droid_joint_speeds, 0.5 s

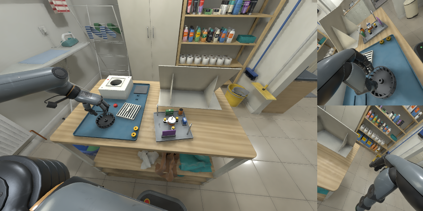R joints 6 81 52 104 -94 111 -172, 380 -418 372, 1 0 -100, 100 1 1, 96, tips 17 -13 122, 29 106 123, 6 107 125, -18 107 121. L joints 100 123 -112 118 134 -57 -68, 407 417 84, 1 -1 -100, -46 89 -1, 28, tips 17 -25 124, 26 -69 124, 6 -69 125, -13 -41 67. Torso joints 595. Base. Head 15 45. Camera 129 21 512, 68 18 -71, 25 -97 0

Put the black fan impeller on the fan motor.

[0.00, 0.00, -0.01, 0.00, 0.00, 0.00, 0.00, 0.00, 0.000, 0.000, 0.000, 0.000, 0.000, 0.000, 0.000, 0.000, 0.000, 0.000, 0.000, 0.000, -0.02, -0.03, -0.03, -0.01, 0.01, 0.05, -0.03, 0.71, 0.000, 0.000, 0.000, 0.000, 0.000, 0.000, 0.000, 0.000, 0.000, 0.000, 0.000, 0.000, 0.000, 0.000, 0.000, 0.000, 0.00, 0.00]
